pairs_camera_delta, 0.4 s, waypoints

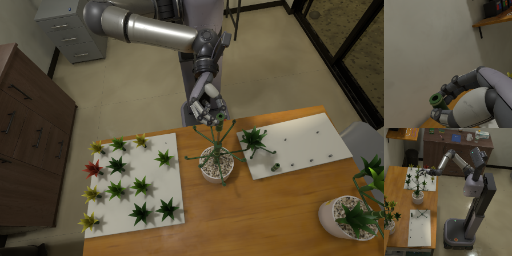R 61 -23 450, 58 81 -8, -81 56 -18, 12, tips 12 25 104, 20 49 106, 6 51 105, -8 37 47. Base. Camera 807, -9 -47 -88

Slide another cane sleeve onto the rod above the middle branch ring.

position x=+7 y=+39 z=+74 rotation rx=+0.1 ry=+0.1 rz=+0.0 grip=-12 thumb thumb_x=+1 thumb_y=+10 thumb_z=-3 index index_x=-1 index_y=-5 index_z=-2 middle middle_x=-1 middle_y=-4 middle_z=-1 ring ring_x=+0 ring_y=+0 ring_z=+0
